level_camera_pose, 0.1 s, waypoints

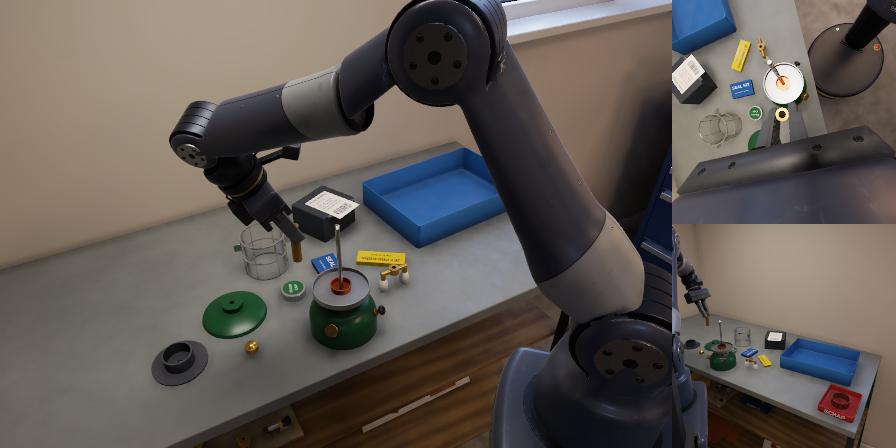R -95 450 632, 42 88 21, 45 0 -89, 15. Base. Camera 710, -3 57 82, 100 6 0
R476613408542588521545500411015 B500500500

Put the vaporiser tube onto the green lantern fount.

R490598415542588522545500411009
